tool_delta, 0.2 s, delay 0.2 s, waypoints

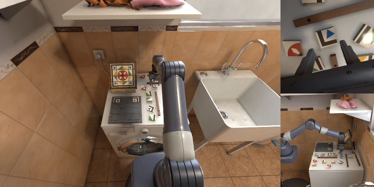R 120 661 689, -1 100 0, 100 1 9, 56. Base. Camera 711, 0 75 66, 100 0 0

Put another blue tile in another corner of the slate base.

R503504510499501500500 B500500500
